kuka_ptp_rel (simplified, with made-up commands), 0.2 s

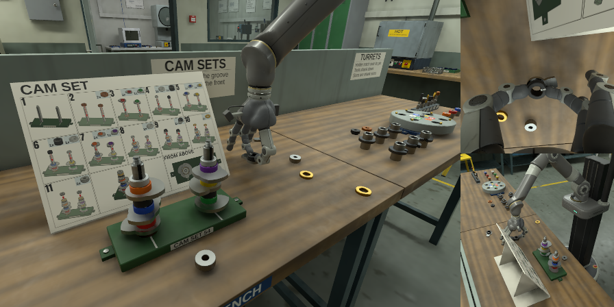R joints 15 41 21 97 -33 52 19, 639 6 38, 2 0 -100, 95 -30 1, 28, tips 0 -27 157, 30 99 174, 0 24 159, -30 100 174. Torso joints 769. Camera 206 516 362, 65 -63 -43, -68 -73 3

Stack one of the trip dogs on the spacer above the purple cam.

PTP_REL {A1 1.67, A2 -3.91, A3 2.31, A4 -0.90, A5 -0.55, A6 5.92, A7 -2.66}
GRIP(12.7)
SET_index({index_x 0.0, index_y -1.3, index_z 0.9})
SET_ring({ring_x 0.0, ring_y -1.1, ring_z 0.0})
